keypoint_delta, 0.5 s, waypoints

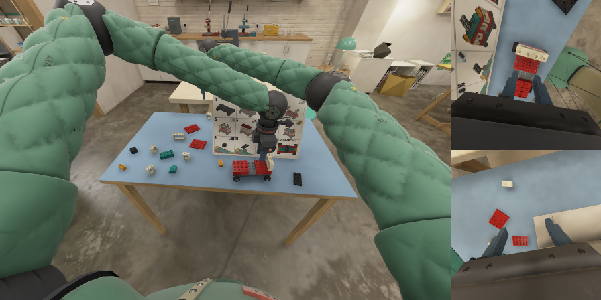R -71 347 773, 0 100 1, 100 0 -4, 78. L 139 424 415, 0 100 0, 7 0 -100, 32. Base. Head 6 43. Camera 540, 0 69 72, 100 0 0

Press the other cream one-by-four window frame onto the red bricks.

R361510411499499500499499500 L299499500519500510483500491 B500500500
